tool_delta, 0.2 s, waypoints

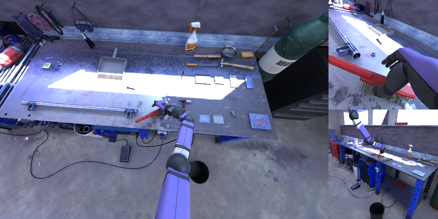R -65 797 304, -42 90 -8, -43 -12 89, 64, tips 15 8 122, 21 88 123, 4 87 123, -12 87 120, -28 89 104. Base. Head 5 69. Camera 1755, 0 93 36, 100 0 0

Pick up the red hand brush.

R495499511500500500501t500500500i500500500m500500500r500500500l500500500 B500500500
